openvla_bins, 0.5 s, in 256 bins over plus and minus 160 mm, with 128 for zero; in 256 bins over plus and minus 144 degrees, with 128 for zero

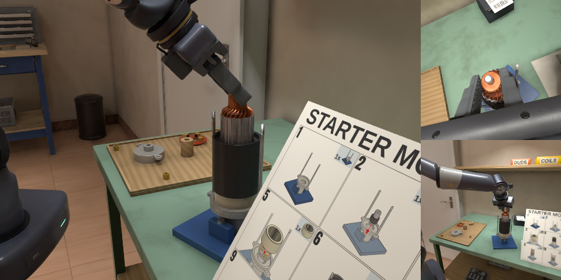R 39 -70 592, 65 61 44, 29 34 -90, 27. Camera 394, -1 -94 -35

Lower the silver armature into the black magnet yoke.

128 138 131 128 128 128 1
